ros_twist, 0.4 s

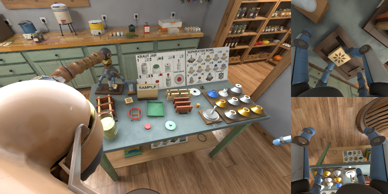R 584 -343 231, 0 0 -100, 0 100 0, 195, tips 0 -110 179, 109 0 179, 0 109 179, -109 0 179. L 564 753 45, 0 0 -100, -75 -66 0, 53, tips 0 36 178, 116 0 177, 0 -36 179, -116 0 177. Base. Head 37 44. Camera 101 52 684, 57 44 -70, 61 -79 0

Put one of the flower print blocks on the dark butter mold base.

right_twist: {linear: {x: 0.000, y: 0.000, z: 0.000}, angular: {x: 0.00, y: 0.00, z: 0.00}}
right_gripper: {position: 0.195}
right_thumb: {thumb_x: 0.000, thumb_y: 0.000, thumb_z: 0.000}
right_index: {index_x: 0.000, index_y: 0.000, index_z: 0.000}
right_middle: {middle_x: 0.000, middle_y: 0.000, middle_z: 0.000}
right_ring: {ring_x: 0.000, ring_y: 0.000, ring_z: 0.000}
left_twist: {linear: {x: 0.002, y: 0.000, z: -0.012}, angular: {x: 0.00, y: 0.00, z: -0.01}}
left_gripper: {position: 0.038}
left_thumb: {thumb_x: 0.000, thumb_y: 0.000, thumb_z: 0.000}
left_index: {index_x: 0.000, index_y: 0.000, index_z: 0.000}
left_middle: {middle_x: 0.000, middle_y: 0.000, middle_z: 0.000}
left_ring: {ring_x: 0.000, ring_y: 0.000, ring_z: 0.000}
cmd_vel: {linear: {x: 0.000, y: 0.000}, angular: {z: 0.000}}
head: {pan: 0.00, tilt: 0.00}
